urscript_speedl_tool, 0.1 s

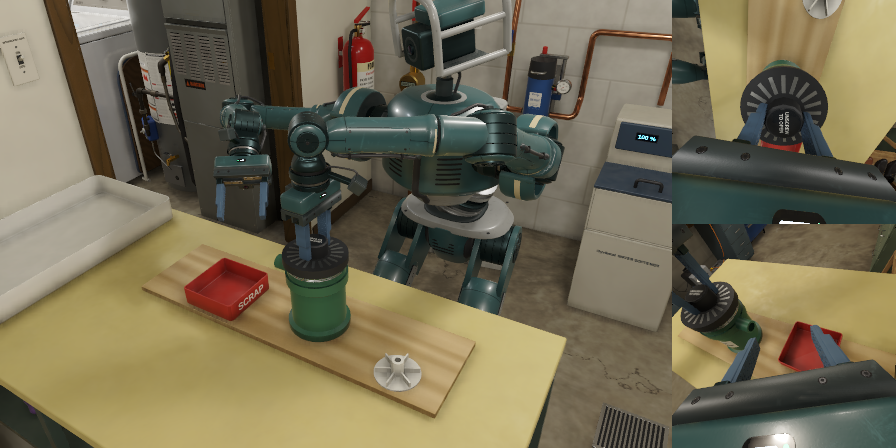R -206 542 943, 1 57 -82, -100 0 -1, 72. L -57 541 818, 0 100 -2, -57 -2 -82, 46. Base. Camera 730, -2 52 85, 100 4 0

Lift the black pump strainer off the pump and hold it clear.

speedl(in_tool([0.000, 0.000, 0.000, 0.00, 0.00, 0.00]), a=5) # right
rq_move(88) # right
speedl(in_tool([0.000, 0.000, 0.000, 0.00, 0.00, 0.00]), a=5) # left
rq_move(170) # left
set_base([0.000, 0.000, 0.00])
